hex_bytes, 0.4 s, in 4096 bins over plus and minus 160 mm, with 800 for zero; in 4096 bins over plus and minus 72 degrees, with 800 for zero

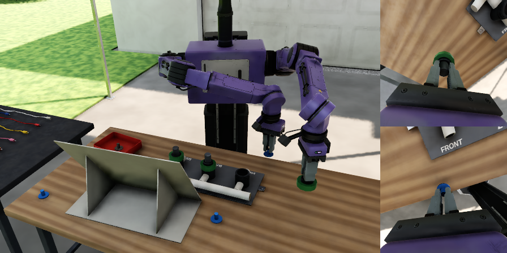R 258 728 1100, 0 100 0, -82 0 57, 12. L 312 639 819, 0 100 0, -2 0 100, 23. Base. Camera 799, -3 49 87, 100 6 0

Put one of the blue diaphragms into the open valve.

B2389653189B8007FFFF1800800800800800800E20800800800
